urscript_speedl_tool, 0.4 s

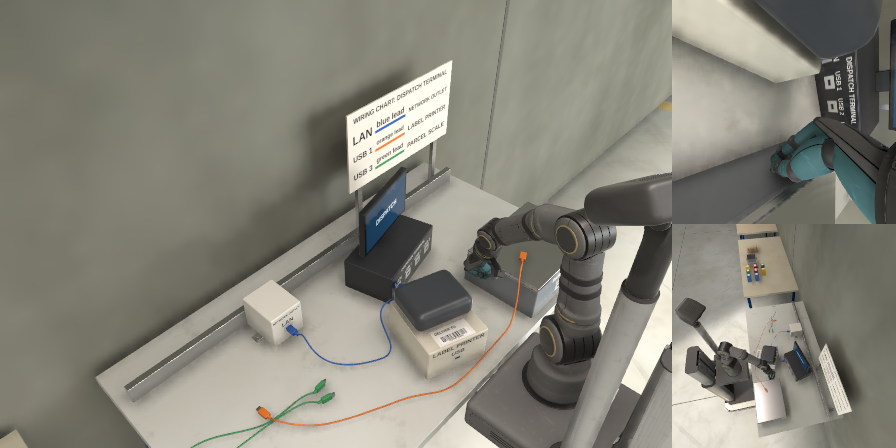R 354 1142 1134, 56 80 21, -80 46 37, 0, tips 12 35 104, 18 43 106, 4 42 103. Base. Camera 1219, -3 64 77, 100 4 0

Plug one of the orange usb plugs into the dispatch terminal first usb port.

speedl(in_tool([-0.044, -0.016, 0.031, 0.00, 0.00, 0.00]), a=5)
rq_move(255)
set_thumb([0.000, 0.000, 0.000])
set_index([0.000, 0.000, 0.000])
set_middle([0.000, 0.000, 0.000])
set_base([0.000, -0.001, -0.002])
